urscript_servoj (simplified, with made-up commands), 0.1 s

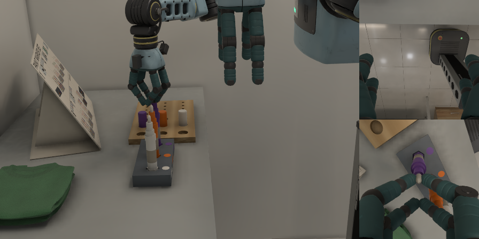R joints 65 32 -72 97 -110 96 90, 471 -104 167, 0 1 -100, -87 49 1, 4, tips 19 -10 130, 19 10 130, -19 7 129, -19 -7 129. L joints 114 97 -82 132 -70 115 -51, 292 361 377, 0 0 -100, 0 -100 0, 112, tips 19 66 131, 19 -66 131, -19 -66 131, -19 66 131. Torso joints 791. Base. Camera 362 1048 560, 3 -93 -37, -100 -2 -4
right: servoj([1.1408, 0.5580, -1.2599, 1.6931, -1.9174, 1.6740, 1.5754])
right: rq_move(246)
right: set_thumb([0.019, -0.010, 0.130])
right: set_index([0.019, 0.010, 0.130])
right: set_middle([-0.019, 0.007, 0.129])
right: set_ring([-0.019, -0.007, 0.129])
left: servoj([1.9967, 1.6938, -1.4396, 2.3046, -1.2167, 2.0089, -0.8838])
left: rq_move(0)
left: set_thumb([0.019, 0.066, 0.131])
left: set_index([0.019, -0.066, 0.131])
left: set_middle([-0.019, -0.066, 0.131])
left: set_ring([-0.019, 0.066, 0.131])
set_torso([0.791])
set_base([0.000, 0.000, 0.0000])

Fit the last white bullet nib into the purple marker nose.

right: rq_move(232)
right: set_thumb([0.019, -0.014, 0.130])
right: set_index([0.019, 0.014, 0.130])
right: set_middle([-0.019, 0.011, 0.129])
right: set_ring([-0.019, -0.011, 0.129])
set_base([0.000, 0.000, 0.0001])
